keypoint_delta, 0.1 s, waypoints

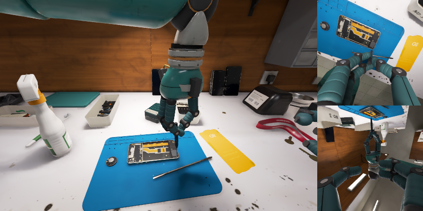R 220 115 142, -87 0 49, -49 1 -87, 33, tips 0 -26 130, 12 25 131, -12 24 131. L 45 185 221, -1 100 0, 90 1 44, 0, tips 0 9 145, 12 -7 147, -12 4 143. Base. Head -1 29. Camera 1047, 0 48 88, 100 0 0

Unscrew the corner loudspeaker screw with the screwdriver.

R500500500502500505497500497t500500500i500500500m500500500 L501501499499500502502500497t500488495i500517492m500502499 B501501500 E500497
